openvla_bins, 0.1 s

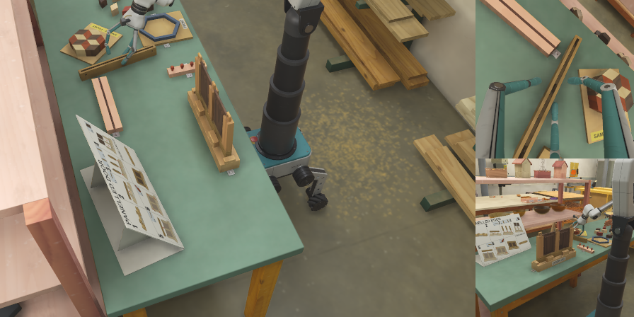R -465 -403 1907, -47 71 52, -53 -70 48, 65, tips 0 -39 200, 33 19 200, -33 19 199. Base. Camera 1374, 6 -59 -80

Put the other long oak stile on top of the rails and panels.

128 130 131 128 128 128 99 128 128 128 128 128 128 128 128 128 128 128 128
